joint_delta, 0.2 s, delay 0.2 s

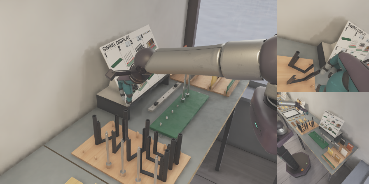R joints -61 64 -74 98 41 38 38, 591 32 261, 3 -2 -100, 61 -79 4, 12, tips 15 27 125, 15 66 125, 7 44 75, -10 40 66, -21 39 60. Torso joints 831. Base. Camera 393 773 773, 17 -83 -53, -98 -21 1

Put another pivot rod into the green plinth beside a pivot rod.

R488562517391501541546499t500500499i500500500m500500500r500500500l500500500 B500500500
